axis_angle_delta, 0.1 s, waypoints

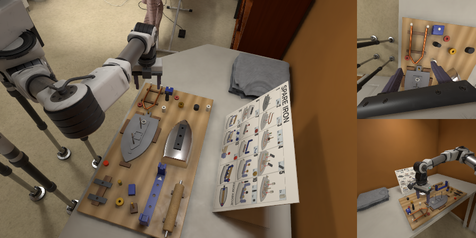R 549 198 138, 0 0 -100, 94 34 0, 72. Base. Camera 786 -374 752, -10 59 -80, 96 27 7

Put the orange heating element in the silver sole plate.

position: -0.2 3.7 -5.6; rotation: 0.02 0.01 -1.00 19.4
base: 0.0 0.0 0.0
